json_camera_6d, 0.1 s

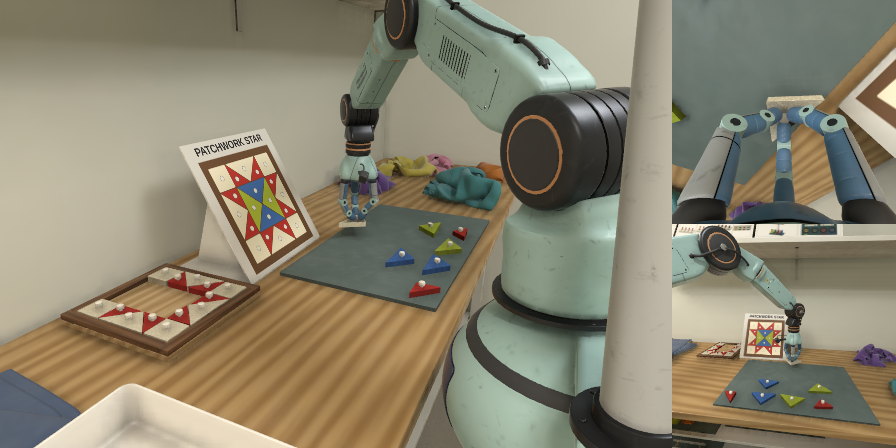R 51 -24 1154, -1 95 33, -91 -14 38, 8, tips 0 -11 146, 10 6 146, -11 6 146. Base. Camera 419, 1 -95 -33
{"arm": {"position": [0.051, -0.024, 1.154], "rotation": [-0.403, 0.297, -0.866, -0.915, -0.138, 0.379], "gripper": 0.008, "thumb": [0.000, -0.011, 0.146], "index": [0.010, 0.006, 0.146], "middle": [-0.011, 0.006, 0.146]}, "base": [0.000, 0.000, 0.000]}

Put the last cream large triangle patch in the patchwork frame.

{"arm": {"position": [0.037, -0.024, 1.112], "rotation": [-0.396, 0.296, -0.869, -0.918, -0.133, 0.373], "gripper": 0.000, "thumb": [0.000, -0.005, 0.143], "index": [0.004, 0.003, 0.142], "middle": [-0.005, 0.002, 0.142]}, "base": [0.000, 0.000, 0.000]}
